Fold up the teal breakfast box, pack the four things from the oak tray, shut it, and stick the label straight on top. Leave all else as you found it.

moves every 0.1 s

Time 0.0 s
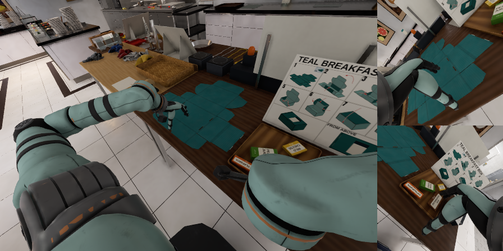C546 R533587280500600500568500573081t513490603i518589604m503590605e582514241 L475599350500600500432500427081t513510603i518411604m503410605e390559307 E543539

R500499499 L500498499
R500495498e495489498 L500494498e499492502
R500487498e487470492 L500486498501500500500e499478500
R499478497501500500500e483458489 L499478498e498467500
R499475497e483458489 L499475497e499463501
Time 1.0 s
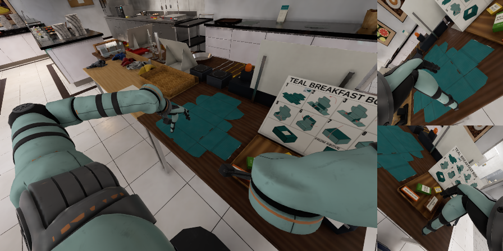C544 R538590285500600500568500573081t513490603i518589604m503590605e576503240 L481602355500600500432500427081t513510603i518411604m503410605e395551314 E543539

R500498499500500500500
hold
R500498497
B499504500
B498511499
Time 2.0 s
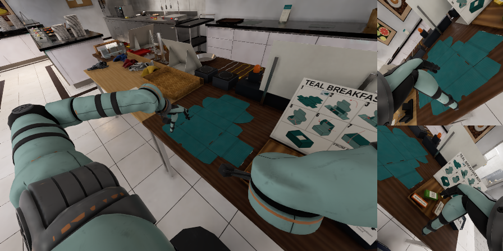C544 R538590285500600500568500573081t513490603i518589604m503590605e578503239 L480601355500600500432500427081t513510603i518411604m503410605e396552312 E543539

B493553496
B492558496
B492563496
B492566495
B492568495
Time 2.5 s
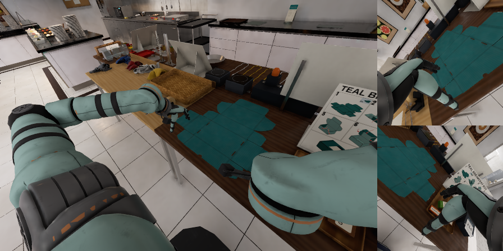C544 R538590285500600500568500573081t513490603i518589604m503590605e579503238 L481602355500600500432500427081t513510603i518411604m503410605e397552311 E543539

B492569495
B491570495
B491570495
B492567495
B492565495
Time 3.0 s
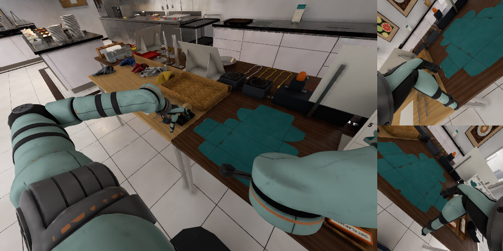C544 R538590285500600500568500573081t513490603i518589604m503590605e580503238 L481602355501600500432500427081t513510603i518411604m503410605e398552311 E543539

B492562496
B493557496
B494552496
B494547496
B495541497
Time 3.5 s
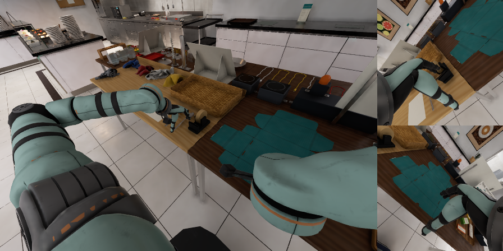C544 R538590285500600500568500573081t513490603i518589604m503590605e579503238 L481602355500600500432500427081t513510603i518411604m503410605e397551312 E543539

B496533498
B497525498
B497518499
B498510499
hold
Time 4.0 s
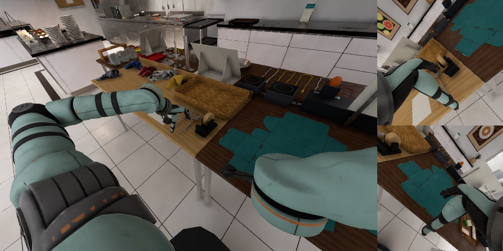C544 R539590284500600500568500573081t513490603i518589604m503590605e578503239 L481602355501600500432500427081t513510603i518411604m503410605e396551313 E543539

hold
hold
hold
hold
hold
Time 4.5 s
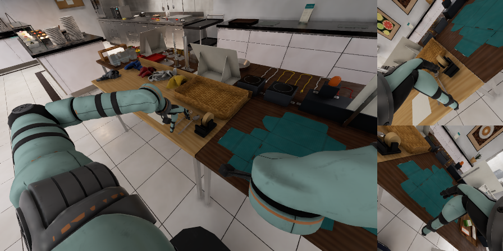C544 R538590285500600500568500573081t513490603i518589604m503590605e576503240 L481602355500600500432500427081t513510603i518411604m503410605e395552314 E543539

hold
hold
E499500
E484503
E456509
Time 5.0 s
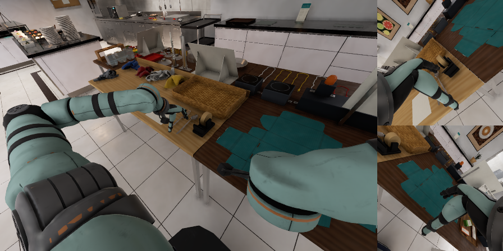C545 R536589286500600500566500575081t513490603i518589604m503590605e576503243 L476601355500600500434500425081t513510603i518411604m503410605e392551310 E541539

E422516
E394521
E380523
E384522
E405518
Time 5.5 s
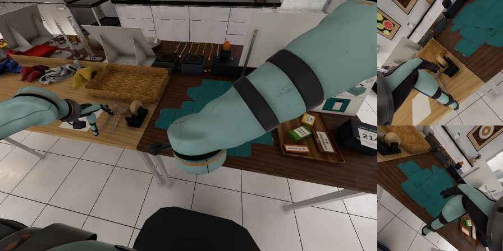C553 R498586299500600500515500599081t513490603i518589604m503590605e556500283 L412598325500600500485500401081t513510603i518411604m503410605e364549242 E509546

E440512
hold
hold
hold
hold
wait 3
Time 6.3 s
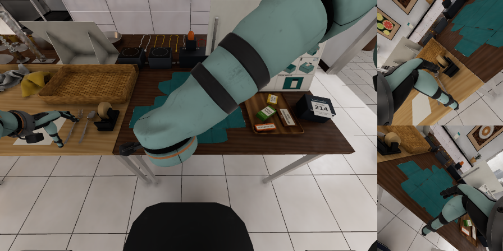C555 R488586298500600500500500600081t513490603i518589604m503590605e547499292 L398598311500600500500500400081t513510603i518411604m503410605e363548222 E500547

R500500498498502501500
R496503497494506505500e502507505
R491507495488512510500e504513509
R486510492481520516500e507520513
R480511491473529521500e512527517
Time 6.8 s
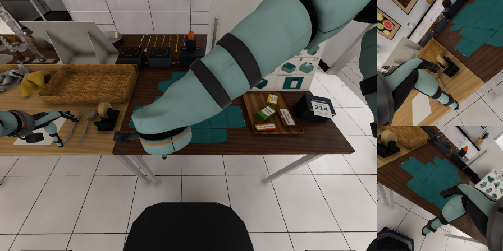C555 R483589296484597484517519597081t513490603i518589604m503590605e549505295 L398598311500600500500500400081t513510603i518411604m503410605e363548222 E500547

R473510492466537525500e516537520
R467505495459546528500e519544520
R463498504451555529500e523551519
R462491520444563529500e526557516
R467488540437570528500e528562511
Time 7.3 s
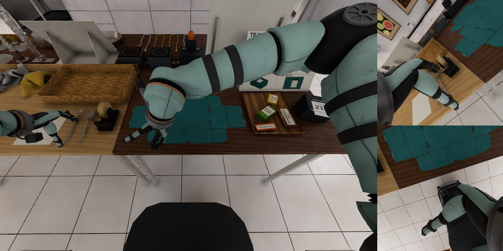C555 R462589297416546472545589509081t513490603i518589604m503590605e559528305 L398597311501600500500500400081t513510603i518411604m503410605e363548222 E500547

R479488563430574527500e529566505
R496490584425575528500e532568497
R516494601425573532500e530568491
R537494611430569538500e527564485
R558493615438566543500e521559482
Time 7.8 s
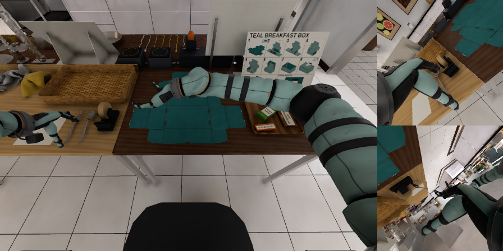C555 R463584348427519565435508424081t513490603i518589604m503590605e574562303 L398598311500600500500500400081t513510603i518411604m503410605e363548222 E500547

R579493610447564545500
R597500595455560542500
R606513575461555537500e508540479
R605528552465549532500e504538479
R596540530467541527500e503532481
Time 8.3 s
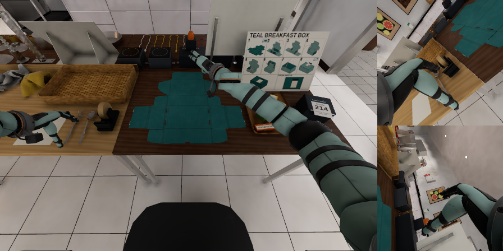C555 R515590395487558580440431540081t513490603i518589604m503590605e581583293 L398598311501600500500500400081t513510603i518411604m503410605e363548221 E500547

R582543513471534523500e502526483
R565540502476526518500e500520486
R547532496481519514500e499514490
R529520495488512509500e499509494
R514509497495506503500e498505498
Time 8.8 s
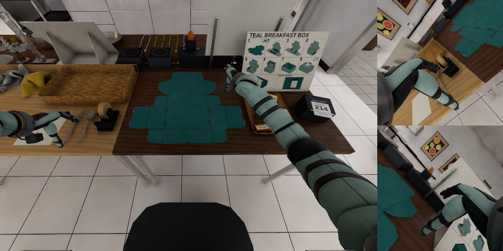C555 R547611397493584554488446583081t513490603i518589604m503590605e583592286 L398598311500600500500500400081t513510603i518411604m503410605e363548222 E500547

hold
R501498499500500500500
R501497499500500500500
hold
L504498504501500500500
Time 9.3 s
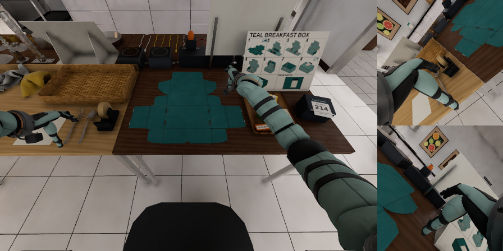C555 R548611397494585553489447584081t513490603i518589604m503590605e583592286 L398598311500600500500500400081t513510603i518411604m503410605e363548221 E500547

L510498515503501500500
L517498526506501500500
L520498533507501500500e502489537
R501499499e499499501 L521498536508501500500e501528534
Re499500500 L524498540509502499500e504554535
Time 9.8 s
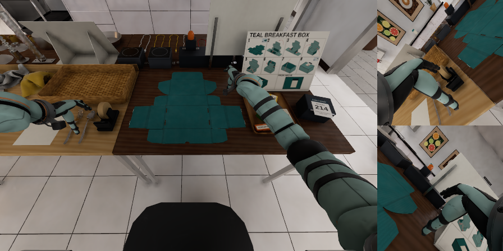C555 R548611397494585552489447584081t513490603i518589604m503590605e582592286 L406598326500600509498509400081t513510603i518411604m503410605e363547237 E500547

L527498542509503499500
L528498543510503500500
L529498543510502500500
L529498543510502499500
L528498543510502499500
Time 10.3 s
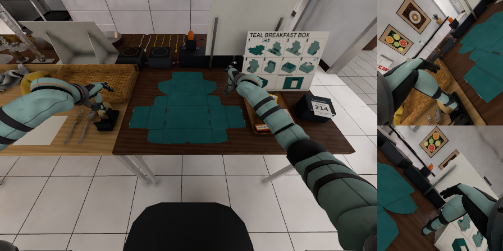C555 R548611396494585553489447584081t513490603i518589604m503590605e582592286 L420598350503597525494525403081t513510603i518411604m503410605e372571258 E500547

L527498543510502500500
L527498542510502500500
L527498542510502500500
L527498543510502500500
L527498543510502499500
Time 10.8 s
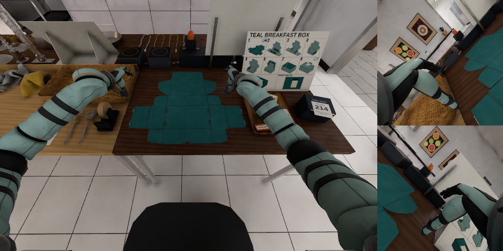C555 R548611396494585553489447584081t513490603i518589604m503590605e582592286 L434598374504591540491541409081t513510603i518411604m503410605e388581275 E500547

L527501542510502499500
L525508540509501500500
L520518534508501500500
L512532522
L505540510
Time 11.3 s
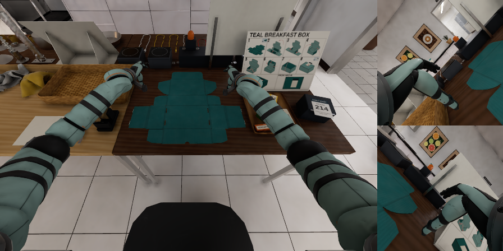C555 R548611396494585553489447584081t513490603i518589604m503590605e582592285 L445606394507585551489552415081t513510603i518411604m503410605e405586286 E500547

L501536504502500500500
L500525501
L500512500
hold
hold
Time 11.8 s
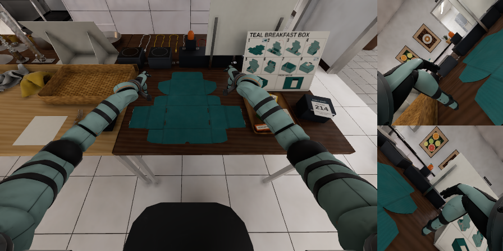C555 R548611396494585553489447584081t513490603i518589604m503590605e582592285 L446618396507585553489553416081t513510603i518411604m503410605e410591285 E500547

hold
hold
L500497498
L500496498
hold
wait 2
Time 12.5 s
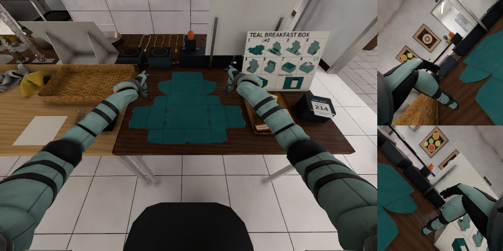C555 R548611396494585553489447584081t513490603i518589604m503590605e582592285 L446618396507585553489553416081t513510603i518411604m503410605e410591285 E500547

R500510498 L499507499
R500523498 L498517499
R500533499 L498524499
R501537499 L500525499
R500530498 L500520498
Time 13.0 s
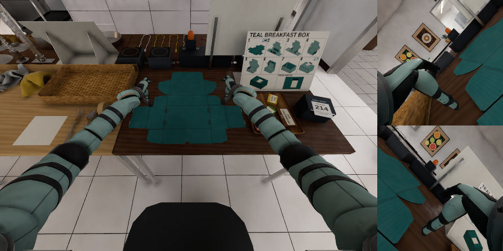C555 R548627396494585552489447584081t513490603i518589604m503590605e578596284 L445629396507585553489553416081t513510603i518411604m503410605e413594284 E500547

R500521498 L500513498
R500514498 L500509498
R500508498 L501506498
R500503498 L500503499
R500500499 L500501499
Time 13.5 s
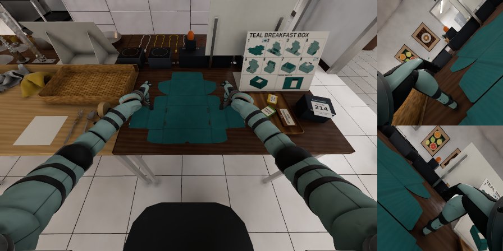C555 R548633396493585553489447584081t513490603i518589604m503590605e575598284 L445633396507585553489553416081t512510603i518411604m503410605e416595285 E500547

hold
L499501500500500500500
hold
Lt501502499
R499500499 L500501499t501502499
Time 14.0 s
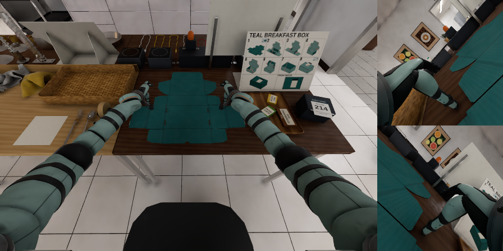C555 R548633396494585552489447584081t513489603i518589604m503590605e575598284 L445633396507585552489552415081t512510603i518411604m503410605e416595285 E500547

R495500496 L504499496
R491500493 L508498493t502502500
R490500492 L510498492t503503500
R491499491t504497499 L510498490e501505495
R494500487499500501500 L507498487499501500500t502502499e494503494
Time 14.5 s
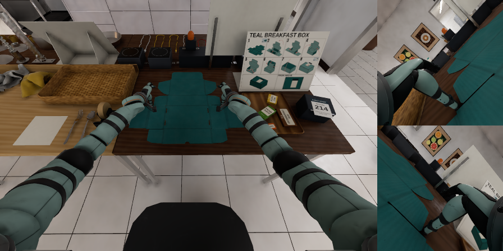C555 R543633392494585552489448585081t512491604i518589604m503590605e574601281 L449633392507585552489552416081t514511603i518411604m503410605e416598282 E500547

R497500483498498500500t504496499 L503499484497502500500e488501493
R498501480497496500500t503496499 L501499481496504500500
R498501478495495500500t502495499 L502499478495505501500t499499501
R498502475494495499500t502495498 L503500475494505501500
R498502473494494499500t501494498 L503501473494506501500t499499501
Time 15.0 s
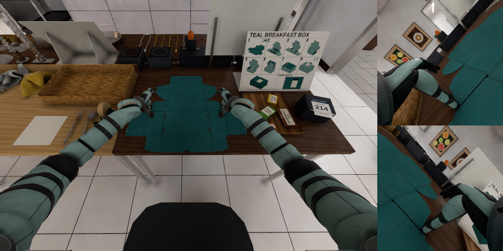C555 R542634381491589544482455588081t514490604i518589604m503590605e582603275 L450634380509590544482545412081t513510603i518411604m503410605e407598277 E500547

R497502471493493498500 L503501472493507501500t499500500
R497502470493493498500e521495492 L503501471492507501500
R497502469493493498500t500496499 L503502470492507502500
R497502469493493498500t500497499 L503501470493507502500
R498502470493494499500t499498499 L503501470493506502500t501502500
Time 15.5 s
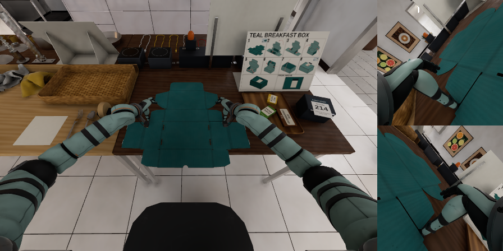C555 R540636365490595531469468590081t514487603i518589604m503590605e593602270 L452635364510595531469532411081t512510603i518411604m503410605e396594272 E500547

R498502472493494498500 L503501472493506502500
R497502474494494498500 L503501475494506502500
R497501477495495498500 L503501477494505502500
R498501481495496499500t500501500 L502500480495504501500
R499500485496496499500 L502499485497503501500
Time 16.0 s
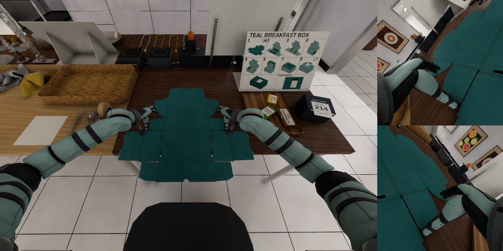C555 R539637352491598520460478589081t512487602i518589604m503590605e599600266 L453636352509598520460522411081t513511603i518411604m503410605e389591269 E500547

R500499491t501501501 L501499491498502501500
Rt501501501
hold
hold
R499499499t500501500
R500497499 L500497500
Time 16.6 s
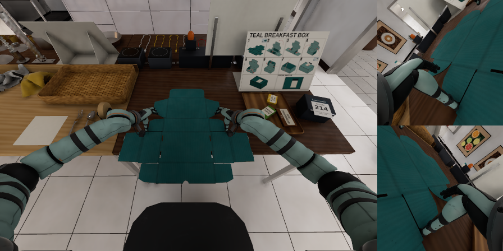C555 R539637351491598519459479589081t513488603i518589604m503590605e600600265 L453637350509598519459521411081t513511603i518411604m503410605e389590268 E500547

R501486500t500502500 L499486501
R503476502 L498476500500501500500
R509475502500495499500t500500501 L499477486499506501500
R514479500499489499500 L501483469499511501500e480478493
R517487498498485499500 L503492457498515502500e479480487
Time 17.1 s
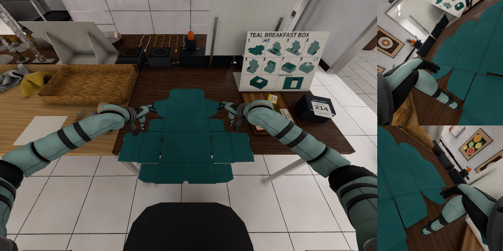C555 R543628351491598518452480585081t513489603i518589604m503590605e606592268 L453628344509598517451520415081t513511603i518411604m503410605e383583267 E500547

R519494497498483498500 L504499451497516502500e482484484
R520496497498483498500 L505502449497517502500
R520497498498483498500 L505503449497517502500
R520498498498483498500 L505503449497517502500
R519497498498483499500 L505502449497517502500
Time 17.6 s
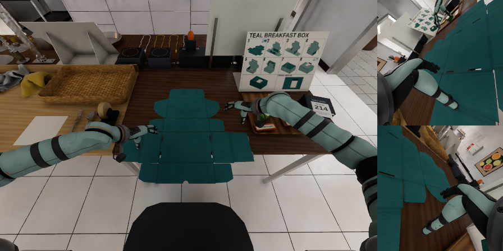C555 R553627351490599511426485566081t513490603i518589604m503590605e613581269 L455629318509599511427514433081t513511603i518411604m503410605e373575258 E500547

R519497497497483499500 L506502448497517502500
R518496497498483498500 L506503448497516502500
R514497497499486498500 L505503449497516503500
R510498498499490499500 L505502451497516503500
R505498499 L504501459497514502500
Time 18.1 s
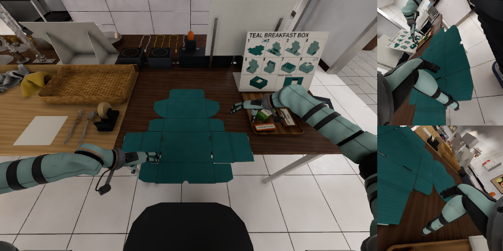C555 R562626349490599505411489544081t513490603i518589604m503590605e613579271 L458631290506600505410507458081t513511603i518411604m503410605e369569252 E500547

R501498499 L503501470497510501500
L502501484498505500500
L501499494
L500499498
hold
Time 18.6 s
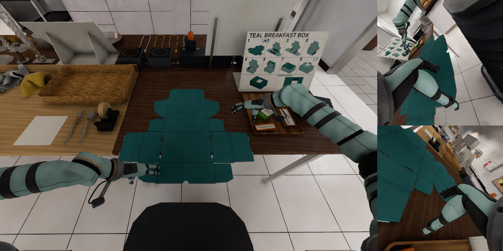C555 R562626349490599505411489543081t513490603i518589604m503590605e613579271 L458631282505600502406506466081t513511603i518411604m503410605e368568251 E500547

hold
hold
R500498498
R500497498 L500500499
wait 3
Rt504502501i500502499
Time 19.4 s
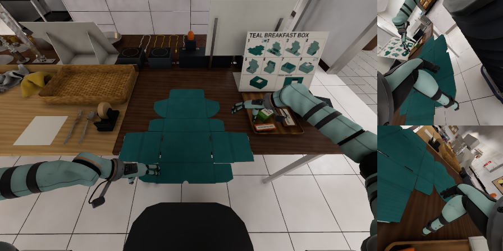C555 R562625349490599505411489543081t513490603i518589604m503590605e613579271 L458632282505600501406506466081t513511603i518411604m503410605e368568251 E500547

Rt526518502i501508497m500507499
Rt547544492i503521487m500517496
Rt546567475i504529480m500530488
Rt518577461i504525480m500527486
Rt490562464i502514487m500522485
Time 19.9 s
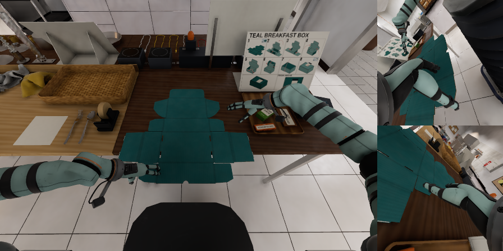C555 R562625349490599505411489543043t566562577i522616587m503620594e613579271 L458632282505600501406506466081t513511603i518411604m503410605e368568251 E500547

Rm500511491
Rt486514492i501504495m500506494
Rt493505497i501503496
R500498499500499500500 Lt504497501i500498499
Lt528479502i501489495m500493499
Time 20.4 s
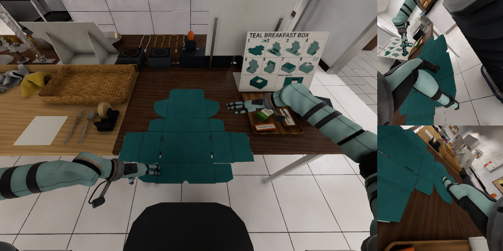C555 R562625349490599505410489543024t547587562i522618585m503629586e613579271 L458632282505600501406506466081t515510603i518411604m503410605e368568251 E500547

R500499499500500500500 Lt548453491i503481490m500483496
Lt545431474i504472480m500468486
Lt515423461m500469483
Lt491442466m500483489
Lm500492493
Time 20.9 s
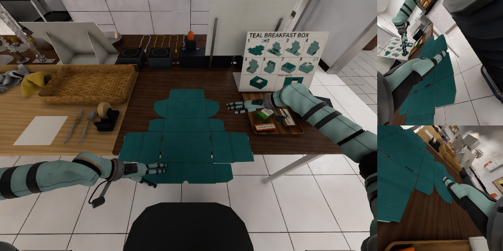C555 R562625349490599505410489543024t547587562i522618585m503629586e613579271 L458632282505600501406505466029t558422567i521384587m503376590e368568251 E500547

R500498499 Lt487487494i501496495m500496495
Lt493495498
R499501500 L501504498t495497500
R499506501501500501500 L503514495t496498500
R499511502501499502500 L504523493t498499499
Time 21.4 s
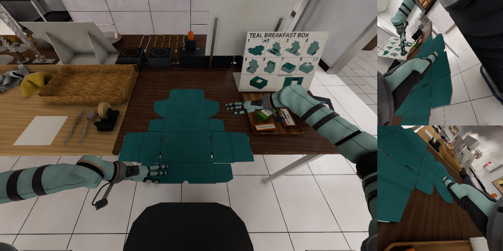C555 R562628350489599505410488543024t547587562i522618585m503629586e612580271 L459636281505600501406506466023t547413564i522383586m503372585e369571250 E500547

R499514503501498503500 L505527492t499499499m500500501
R498515503501498503500 L504524494
R498515503502498503500 L502518497m501500500
R498515503502497503500 L500513499
R498516503502497503500 L500511500
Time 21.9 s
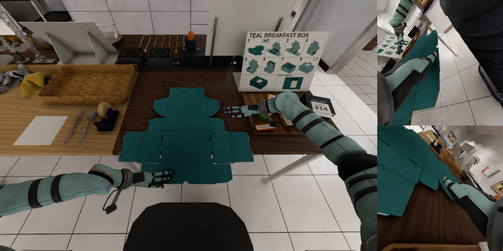C555 R561637352483598507409481538024t547587562i522618584m503629586e607586273 L461648280506600501406506466023t547413563i522383586m504371585e372580248 E500547

R498516503502498503500 L500511500i500497496m500501501
R499515503501498503500 L500511500
R499513503501498502500 L500507499
R499511502501499502500 L500503499m500501502
R495509502502498503500 L500500499
